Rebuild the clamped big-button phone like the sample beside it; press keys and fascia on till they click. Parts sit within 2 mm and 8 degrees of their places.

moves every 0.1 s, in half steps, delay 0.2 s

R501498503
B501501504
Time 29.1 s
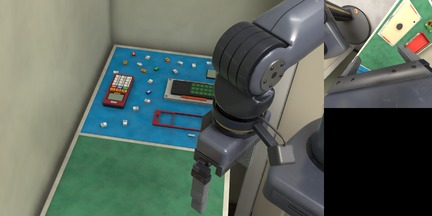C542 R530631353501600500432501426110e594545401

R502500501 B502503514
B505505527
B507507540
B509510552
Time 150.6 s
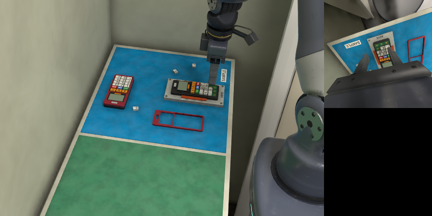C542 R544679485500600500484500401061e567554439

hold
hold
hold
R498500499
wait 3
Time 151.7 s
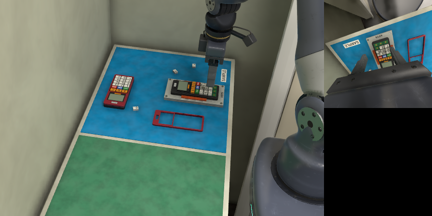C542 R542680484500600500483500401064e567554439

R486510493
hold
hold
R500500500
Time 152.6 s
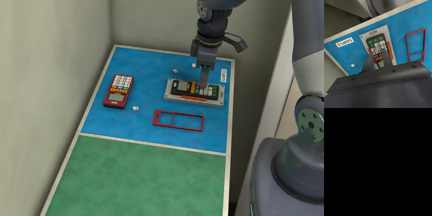C542 R538684483500600500479500402026e563556441

hold
R500500500
hold
R500500500500500500491
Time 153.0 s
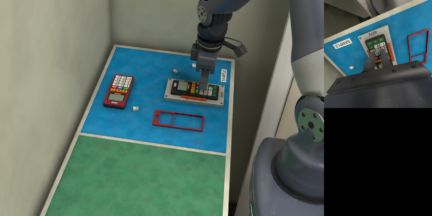C542 R538687483500600500479500402020e562557442

hold
hold
hold
R501492498
R501482498500500500497
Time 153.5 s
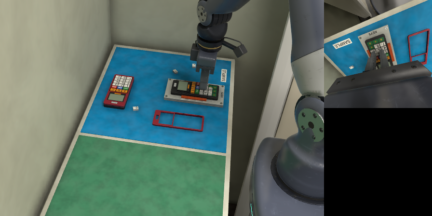C542 R538687483500600500479500402014e562558443

R512484504500498500500
R531496514500492500500
R536504514500490500500
R520504506
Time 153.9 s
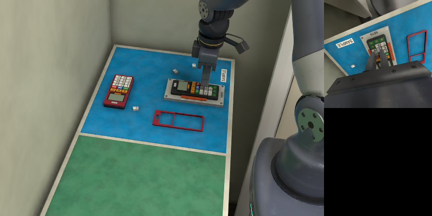C542 R540684484500600500481500402014e564556441

hold
hold
hold
R500506500
R500514500
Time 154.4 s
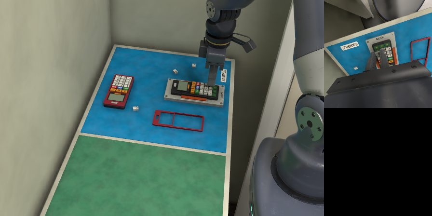C542 R544685485500600500484500401014e566556442

R500512500
R500506500500500500505
hold
hold
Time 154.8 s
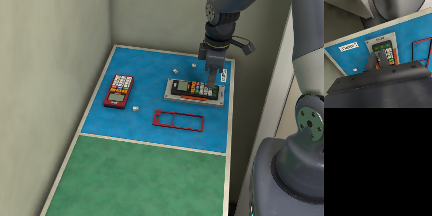C542 R544687485500600500484500401014e565557444

R501500498
hold
R502494501
R502488505
R503494513
R503504520
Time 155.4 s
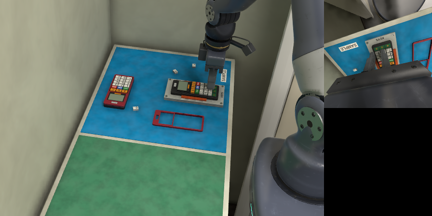C542 R544687485500600500484500401019e565558444

R503516515
R502524505
R501520498
hold
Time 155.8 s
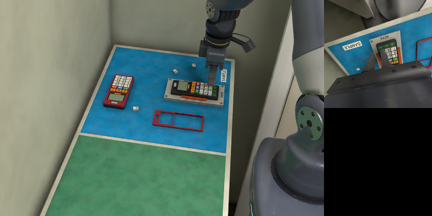C542 R544687488500600500484500401019e565559446

hold
R501500498
R498484504501498498508
R490482529503496499500
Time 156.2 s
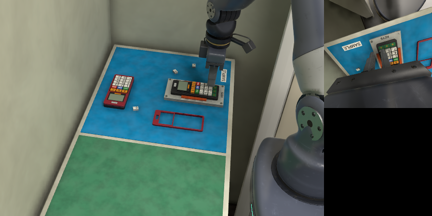C542 R544688488499600499484499401019e565559446

R478488556503494499500
R469504583500490500500
R462512602500488500500
R464518594500490500500
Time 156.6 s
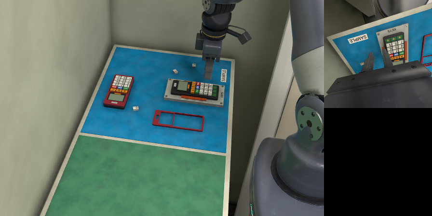C542 R541685497500600500488500401027e564560447

R473518571502492501500
R485512537502494501500
R496502512
R500498500
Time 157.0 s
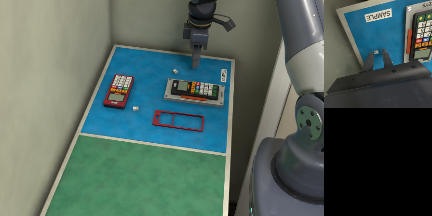C542 R534689515500600500495500400027e560571459

hold
R501502498
R501510498
R501520498500500500494
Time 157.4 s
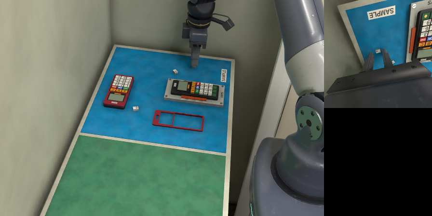C542 R534689515500600500496500400027e559572460

R501518498
R501508498500500500490
hold
hold
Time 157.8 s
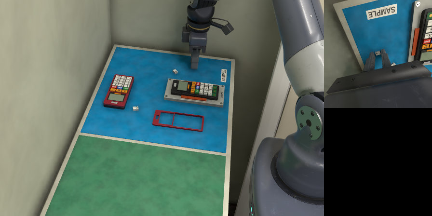C542 R534693515500600500496500400016e559574461

R500490500
R501478498500504500497
R504476488500524500500
R506480479500546500500
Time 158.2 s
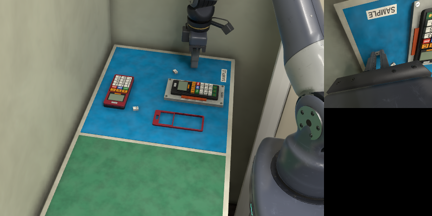C542 R534692515500600500495500400014e559573461

R508482471500570500500
R512482463500588500500
R512484459500592500500
R512486459499594502500
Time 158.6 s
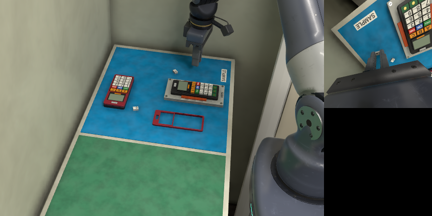C542 R535687511500600500456500410014e560569457

R511488461499594502500
R512490459500596500500
R511492461500592500500
R513492462499594502500
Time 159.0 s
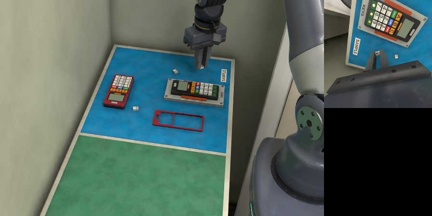C542 R538684502500600500408500460014e562563452

R513494462499594502500
R511496461500594500500
R512496459498594499500
R511496461499594502500
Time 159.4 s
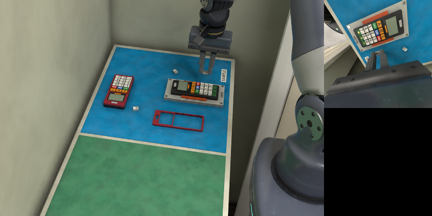C542 R540683494500600500404500529014e564559446

R511500461499594502500
R511502461500594500500
R514504460500594500500
R513504462500594500500
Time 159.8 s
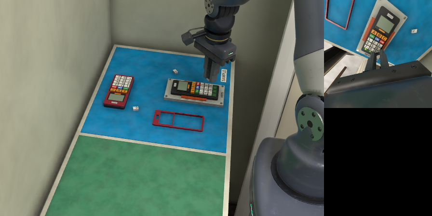C542 R543683485500600500446500584014e566556442

R510506467499582502500
R506508476499560502500
R505506487500534500500
hold
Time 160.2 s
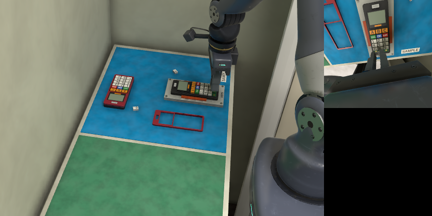C542 R545684478499600500506500600014e567554438

hold
hold
R501506498
R501514498
R500514500
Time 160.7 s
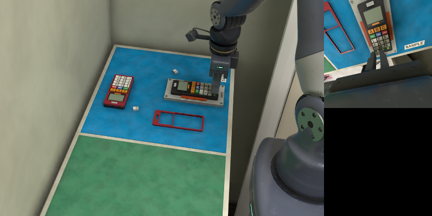C542 R545685477500600500516500599014e567554438

R500508500500500500505
hold
hold
R502494501
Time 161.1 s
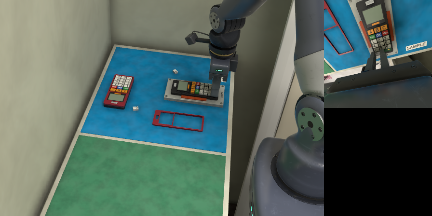C542 R545687477500600500516500599015e566555440

R501488503
R503494513
R503504521
R503516515
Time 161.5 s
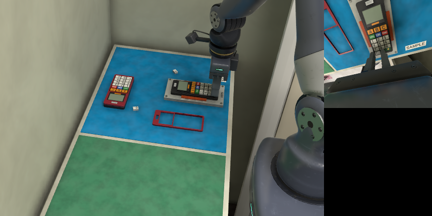C542 R546686477500600500516500599019e566554439

R502524505
R500520500
hold
hold
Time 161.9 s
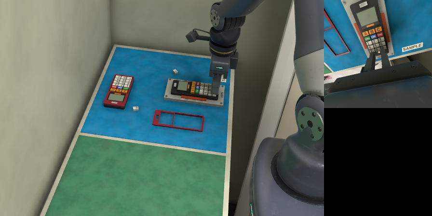C542 R546687480500600500516500599019e566556442

hold
R500500500
R496484500501496498508
R476478494501476498500
R452482484500452500500
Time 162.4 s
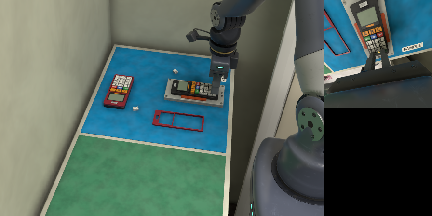C542 R546687480499600500516500599019e566556442

R429490477500428500500
R410494474500410500500
R403500471500402500500
R404502472500404500500
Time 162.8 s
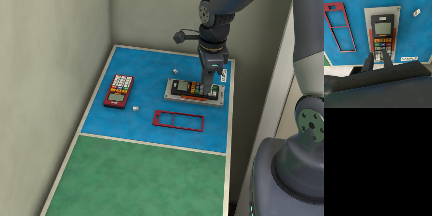C542 R537684477500600500483500599027e562555438

R406506473500406500500
R406508473499404502500
R404512472499402502500
R409514472500406500500
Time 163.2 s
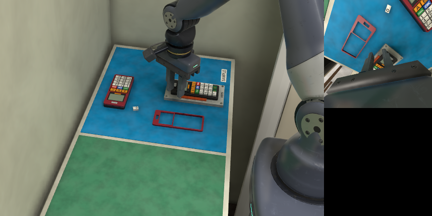C542 R516684471501600500422500562027e551558435

R422518476500420500500
R439518483499438502500
R469510491499466502500
hold
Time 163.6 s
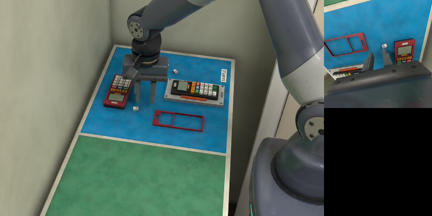C542 R498687466501600500400501505027e540564434

R500498500
R502498501502500501500
hold
hold
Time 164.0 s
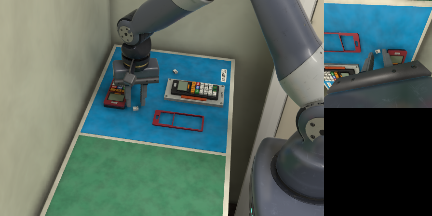C542 R492689464500600500401500484027e537566433

hold
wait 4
R503512499
R503522499499500502494
R502520501
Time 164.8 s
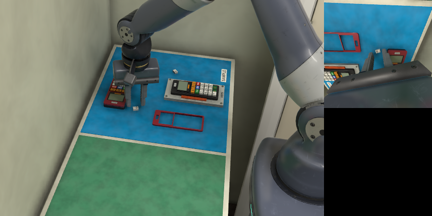C542 R492689464500600501401500483027e537566433

R502508501500500500485
hold
hold
R500500500500500500497
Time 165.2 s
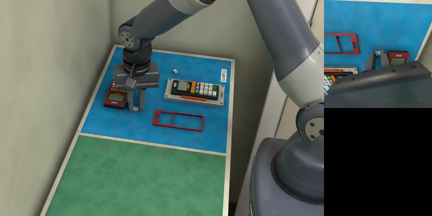C542 R492693464500600500401500483014e536568435

hold
hold
R503496499
R503488499
R506478501500504500500
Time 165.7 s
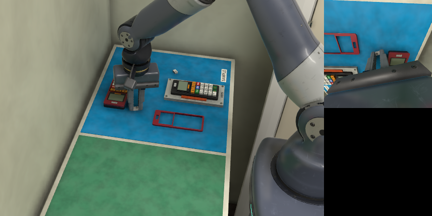C542 R492693464500600500401500483014e536568435

R525474508500524500500
R549474514500550500500
R575474520499574502500
R590476526499588502500
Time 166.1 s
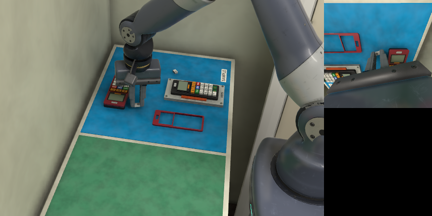C542 R494689465500600500400500491014e538565434

R597482529498594499500
R597486529498596499500
R596490528500596500500
R596492528501596498500
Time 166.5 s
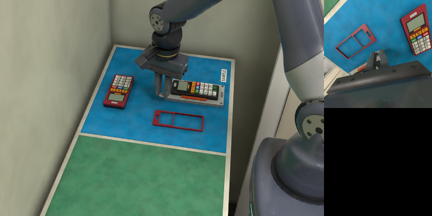C542 R512684471499600500414500551014e550559435

R597498529501598498500
R596502528500594500500
R580508523500580500500
R561510517500562500500
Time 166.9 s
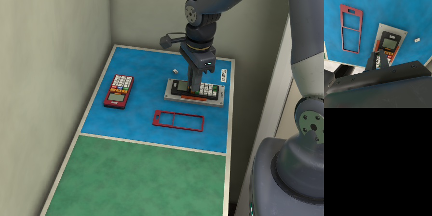C542 R533683477500600500470500595014e561555437

R533508510501534498500
hold
hold
hold
